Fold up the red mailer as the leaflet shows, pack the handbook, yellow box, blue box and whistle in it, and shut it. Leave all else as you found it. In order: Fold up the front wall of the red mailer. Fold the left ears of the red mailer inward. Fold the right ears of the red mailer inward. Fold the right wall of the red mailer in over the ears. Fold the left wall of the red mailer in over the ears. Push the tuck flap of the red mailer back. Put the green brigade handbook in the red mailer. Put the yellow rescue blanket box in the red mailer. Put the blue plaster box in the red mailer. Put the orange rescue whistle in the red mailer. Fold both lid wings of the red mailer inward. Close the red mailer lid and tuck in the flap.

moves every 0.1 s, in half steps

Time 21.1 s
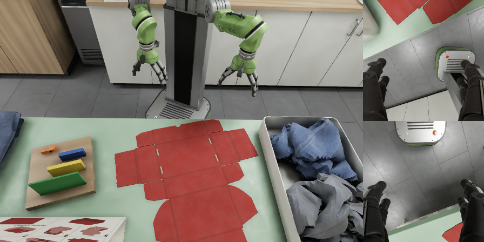C551 R460674454500600500592500461126t518426647i518574647m482574647r482426647e445627527 L556662427500600500408500540126t518574647i518426647m482426647r482574647e534617499

R499498502 L499498502
hold
hold
R500500503
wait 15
B502501505
B507502516
B514504533
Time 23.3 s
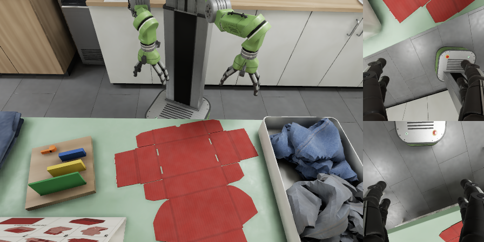C551 R463673451500600500593500463126t518426647i518574647m482574647r482426647e445627525 L560661428500600500407500537126t518574647i518426647m482426647r482574647e535617499

B520506548
B526508561
B529509569
L501502498 B530510572
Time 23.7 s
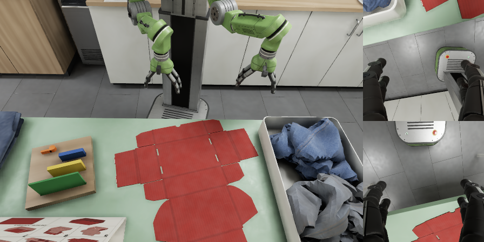C551 R479674435500600500598500481126t518426647i518574647m482574647r482426647e448627507 L579662430500600500402500520126t518574647i518426647m482426647r482574647e541617496

B530510571
B528509566
B524508558
B518506545
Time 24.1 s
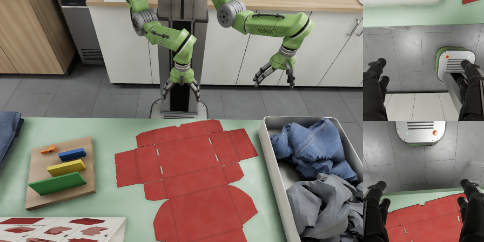C551 R499674423500600500600500499126t518426647i518574647m482574647r482426647e456627487 L598662435500600500400500501126t518574647i518426647m482426647r482574647e549617494

B511504529
B505501512
hold
hold
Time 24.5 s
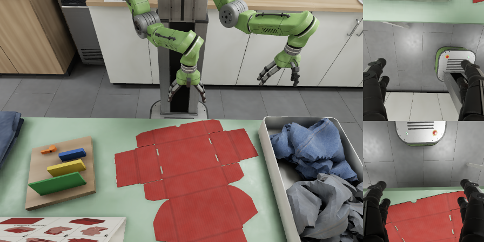C551 R503674421500600500600500502126t518426647i518574647m482574647r482426647e458627482 L601662438500600500400500498126t518574647i518426647m482426647r482574647e551617493

hold
hold
hold
hold
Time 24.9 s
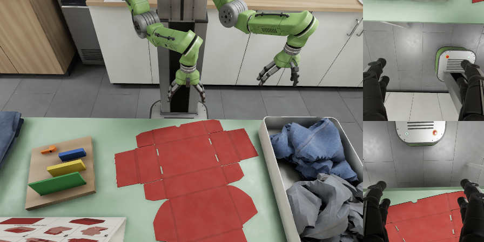C551 R503674421500600500600500502126t518426647i518574647m482574647r482426647e458627482 L601662437500600500400500498126t518574647i518426647m482426647r482574647e551617493

hold
hold
hold
hold
